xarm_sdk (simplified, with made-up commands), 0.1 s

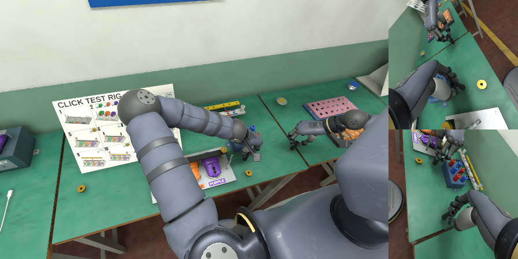R 360 -306 73, 0 -1 -100, 64 77 0, 12, tips 15 32 124, 24 61 126, 6 58 125, -10 40 61, -21 39 55. L 371 -75 72, 0 0 -100, -17 99 0, 12, tips 15 -32 124, 23 -58 125, 6 -59 125, -9 -40 60, -21 -40 54. Base. Camera 64 280 742, 57 -21 -79, -29 -96 5
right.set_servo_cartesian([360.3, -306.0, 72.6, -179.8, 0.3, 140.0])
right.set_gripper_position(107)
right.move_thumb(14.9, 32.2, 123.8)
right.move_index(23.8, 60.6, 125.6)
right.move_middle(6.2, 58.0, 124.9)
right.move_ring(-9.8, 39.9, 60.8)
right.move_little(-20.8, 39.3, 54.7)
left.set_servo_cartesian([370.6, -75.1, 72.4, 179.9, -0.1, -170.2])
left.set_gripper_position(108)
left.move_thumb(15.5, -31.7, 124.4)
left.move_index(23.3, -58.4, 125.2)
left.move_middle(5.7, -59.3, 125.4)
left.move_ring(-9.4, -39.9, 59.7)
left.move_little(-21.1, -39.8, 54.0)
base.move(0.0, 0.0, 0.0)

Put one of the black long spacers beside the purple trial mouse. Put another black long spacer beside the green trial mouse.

right.set_servo_cartesian([359.7, -304.1, 126.5, -179.8, 0.3, 140.0])
right.set_gripper_position(0)
right.move_thumb(14.9, 38.3, 122.8)
right.move_index(23.0, 56.1, 124.2)
right.move_middle(6.1, 55.1, 123.8)
right.move_ring(-9.8, 39.9, 58.5)
right.move_little(-20.7, 39.1, 54.0)
left.set_servo_cartesian([370.0, -74.5, 125.3, 179.9, -0.1, -170.3])
left.set_gripper_position(0)
left.move_thumb(15.5, -41.7, 121.4)
left.move_index(22.6, -54.8, 124.1)
left.move_middle(5.5, -53.9, 123.3)
left.move_ring(-10.4, -40.9, 57.7)
left.move_little(-21.1, -40.8, 52.0)
base.move(-0.1, 0.0, 0.0)
